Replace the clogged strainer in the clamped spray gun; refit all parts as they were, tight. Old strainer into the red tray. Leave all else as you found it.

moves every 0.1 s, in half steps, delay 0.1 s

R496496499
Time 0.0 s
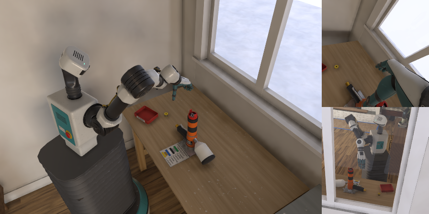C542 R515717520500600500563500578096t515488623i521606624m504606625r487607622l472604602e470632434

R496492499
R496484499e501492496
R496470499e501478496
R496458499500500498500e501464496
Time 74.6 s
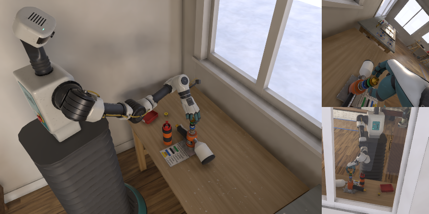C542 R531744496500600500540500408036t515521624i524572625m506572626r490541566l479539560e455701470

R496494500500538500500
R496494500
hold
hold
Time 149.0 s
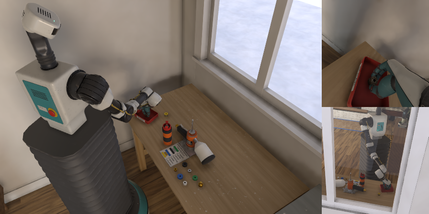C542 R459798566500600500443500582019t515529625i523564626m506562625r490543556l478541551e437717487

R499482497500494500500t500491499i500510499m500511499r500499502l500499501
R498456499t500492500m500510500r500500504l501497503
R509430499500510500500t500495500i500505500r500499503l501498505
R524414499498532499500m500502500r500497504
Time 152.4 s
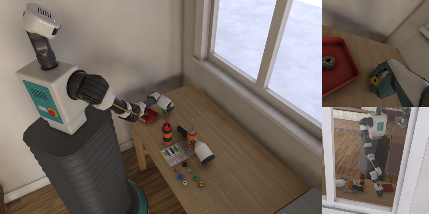C542 R493799566500600500519500598019t515530624i524564625m506565625r490540565l479539558e446716485

Rt501511497m500495498r500500497l501501497
R496494499r500500497
R496490499t501512497r500500497l500500498
R498484499m499494498r500500497l500500498
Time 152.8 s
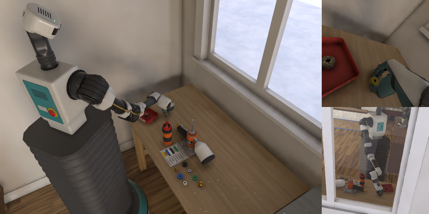C542 R493799566500600500519500598018t515531624i524563625m507564625r490540561l479540555e446716485

R497474501i499494498l500500498
R501452496500506500500t501512496r500501498l500501498
R509420489500516500500m500494498
R518396481500522500500t501513496r499501499l500501499
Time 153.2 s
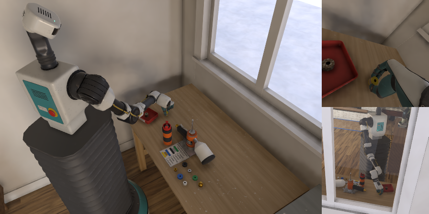C542 R493794566500600500520500598017t515531624i523563625m506564625r491540558l479540552e444718482

R523384479500526500500
R526380478500526500500r499501499l500501499
R526378478500528500500
R527380476497528501500
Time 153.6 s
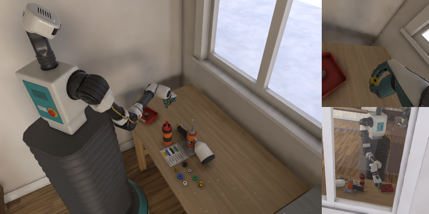C542 R497773562500600501536499593017t515531624i523563625m506564625r490541557l478541551e442722475

R527380476497528501500r500502499
R527382476500526500500
R527382476500526500500
R524394477500524500500
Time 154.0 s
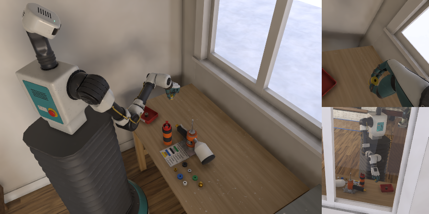C542 R503749557500600500553500585017t515531624i523563625m506564625r490543556l478542551e445722474

R523412479498520499500
R517442485498514499500
R507470492
hold
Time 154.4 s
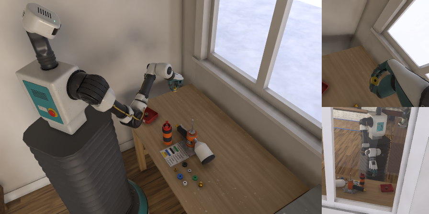C542 R508732553500600500565500576017t515531624i523563625m506564625r490543556l478542551e450719477

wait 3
R498498499
R496498499
R496498499
hold
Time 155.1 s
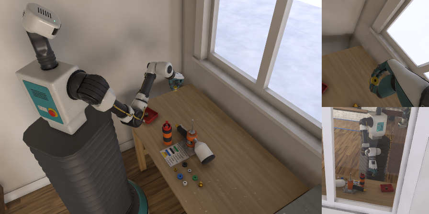C542 R508732553500600500565500576017t515531624i523563625m506564625r490543556l478542551e450719477

hold
B499499496
B497498484
B494497466
Rt500512496m500493497 B491495450
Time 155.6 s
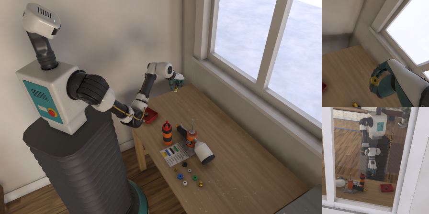C542 R510732550500600500567500575017t515531624i523563625m506564625r490543556l478542551e450719475

B488493440
B487493434
B488493434
B489494440
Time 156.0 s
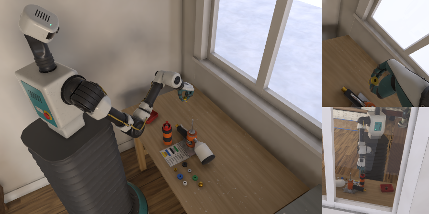C542 R523732522500600500578500562017t514531624i523562625m506564625r490543556l478542551e452719458

R497498508500500500500 B491495451
R497498506 B494497466
B497498483
hold
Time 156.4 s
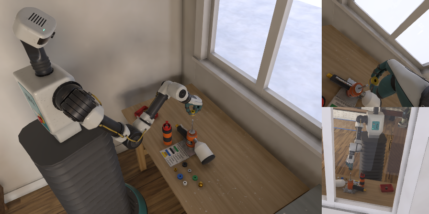C542 R530731495500600500587500550017t514531624i523562625m506564625r490543556l478542551e451719444

hold
hold
hold
hold
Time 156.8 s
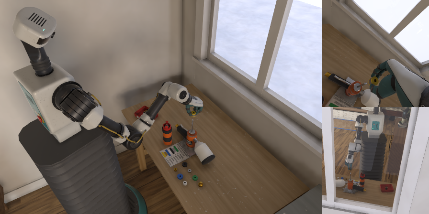C542 R531732495500600500587500549017t514531624i523562625m506564625r490543556l478542551e451719443

R496500500
R496506502t502512497
R496508502
hold
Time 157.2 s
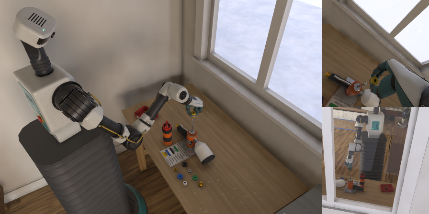C542 R531732495500600500587500549017t515531624i523562625m506564625r490543556l478542551e450719443

hold
hold
R494508502502500498500
R490518506504500498500
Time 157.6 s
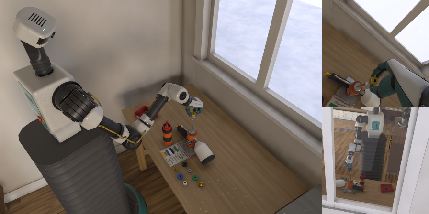C542 R531733495500600500587500549018t515531624i523562625m506564625r490543556l478542551e450719443

R490526506504500498500
R494524504
R496516500
R498506500
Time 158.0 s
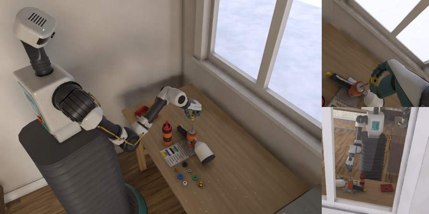C542 R530739496501600502587498549018t515531624i523562625m506564625r490543556l478542551e447721442

hold
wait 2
R498498500
R498500500
R498504500
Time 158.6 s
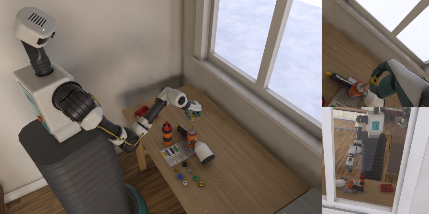C542 R530740496501600502587498549018t515531624i523562625m506564625r490543556l478542551e447721441

R498506500
R498508500
R498506500
hold
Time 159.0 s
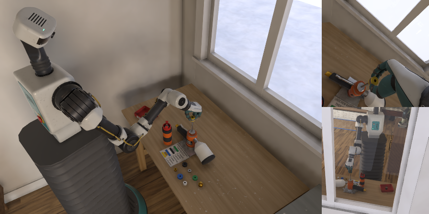C542 R530742496501600502587498549017t515531624i523562625m506564624r490543556l478542551e447721441

hold
hold
R496516500
R496536500
R496552500
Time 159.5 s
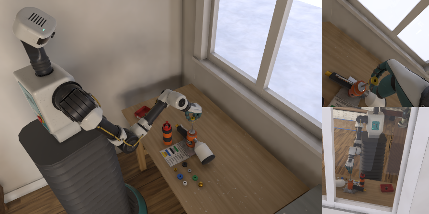C542 R530744496501600502587498549017t515531624i523562625m506564624r490543556l478542551e446722441

R496556500
R496558500
R496558500
R496554500
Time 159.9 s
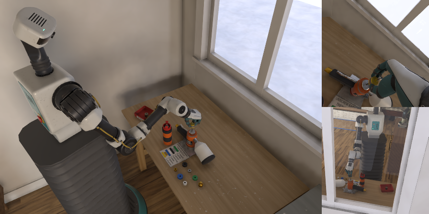C542 R530756496501600502587498549017t515531624i523563625m506564624r490543556l478542551e444723439

R496548500
R496530500
R498514500
hold
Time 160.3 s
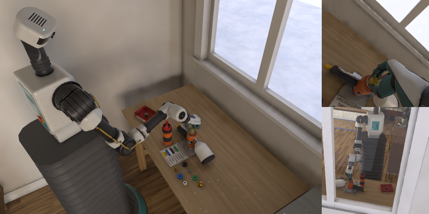C542 R530764496501600502587498549017t515531624i523563625m506564625r490543556l478542551e442724438

hold
R498496500500496500500t500509498i500495499m500495499
R498496500500494500500t500503499i500498499m500498499
R498496500500494500500t500499500i500501500m500501500
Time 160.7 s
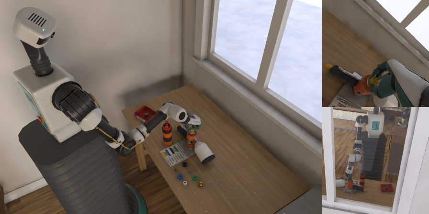C542 R530765495501600502586498551018t515530624i524563625m506564625r490543556l478542551e443724438

R496494500500494500500t500497500i499504500m500503500
R496474500t500495500i500505500m500505500
R498450500t500494500i500507500m500507500r500498504l500499504
R498426502m500504500r500499504l500499503
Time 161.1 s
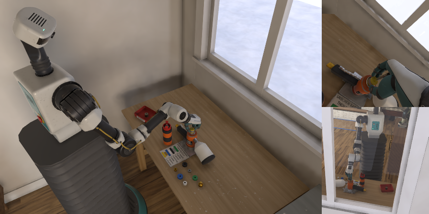C542 R530762495501600502585498553027t515526624i524567625m506569625r490543556l478542551e443724437

R498414502r500498507l501498505
R498408502l500500503
R496410498r500501503l500500503
R489426486r500500502l500500502
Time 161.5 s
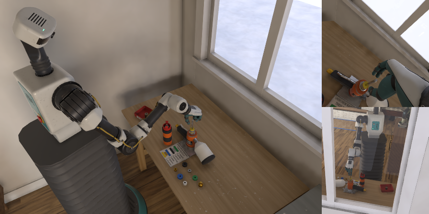C542 R530746496501600502585498553034t515523624i524571625m506572625r490540563l478540556e446722439

R479448471r500500502
R466488447l500500501
R455528428500502502500l501500501
R449560418
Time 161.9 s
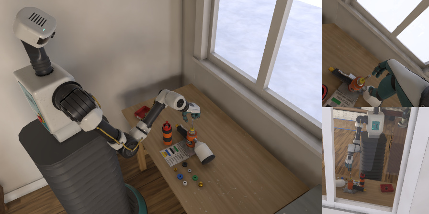C542 R526739488501600502585498553034t515523624i524571625m506572625r490541565l478540558e446723435

R451572422498502500500
R453580426498502500500l500499501
R455584430r500499501
R459590434
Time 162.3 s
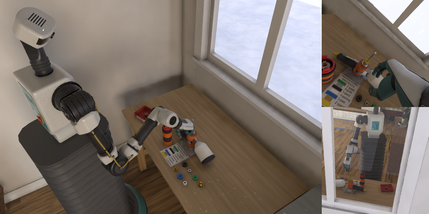C542 R516754473500600501585499552034t515523624i524571625m506572625r490541566l479539559e436727415

R460592436498502500500
R464594441
R464598445498502500500
R470602453
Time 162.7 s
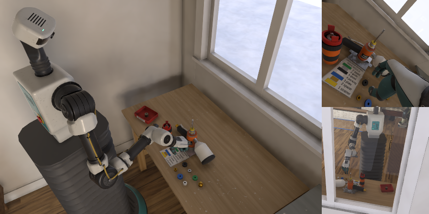C542 R509773460500600501586499551034t515523624i524571625m506572625r490540566l478539559e426727399

R474604461500502500500
R483590477500502500500
R492570490
R498540500
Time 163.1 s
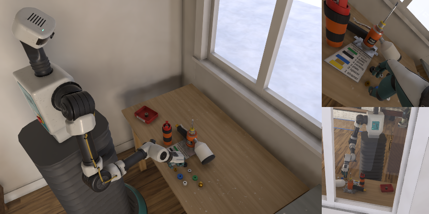C542 R504792453500600501586500550034t515523624i524571625m506572625r490540566l478539559e419726395

R500516502
hold
hold
hold
hold
